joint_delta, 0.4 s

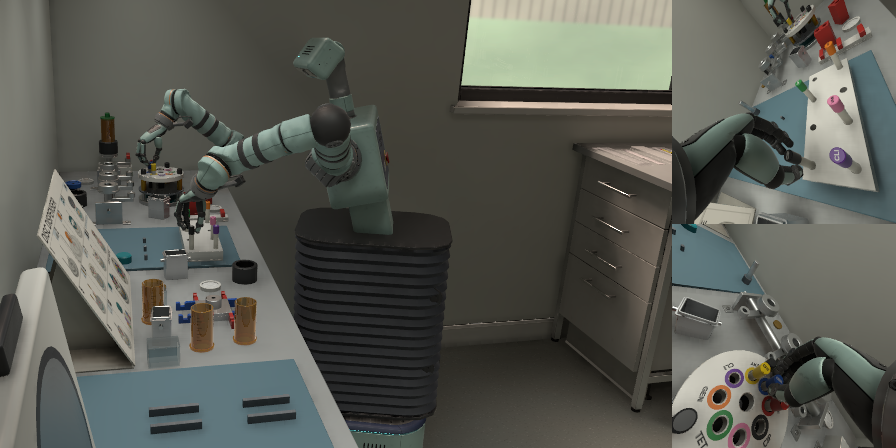R joints 79 17 -9 72 75 -112 29, 678 -58 125, 0 0 -100, 77 64 0, 8, tips 13 29 104, 20 50 105, 5 49 105. L joints 55 127 -59 124 136 -32 -19, 428 397 92, 0 0 -100, -87 50 0, 25, tips 13 -21 104, 21 -58 105, 5 -58 105. Torso joints 141. Base. Camera -25 2100 713, 5 -95 -32, -99 -8 6

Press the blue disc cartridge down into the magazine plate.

R500500500500500500500504t500498500i500503500m500501500 L500500500500500500500501t500500500i500501500m500500500 B500500500
